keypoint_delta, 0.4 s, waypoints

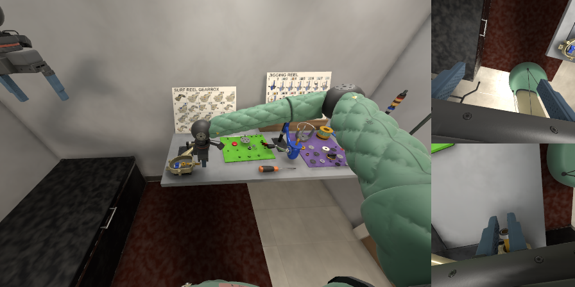R -57 571 498, 0 100 1, 5 1 -100, 14. L -532 192 438, 0 100 0, 100 0 7, 110. Base. Head -4 41. Camera 1425, 0 66 75, 100 0 0

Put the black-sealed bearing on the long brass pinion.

R492499500499500498499500498 L499500500 B500500500
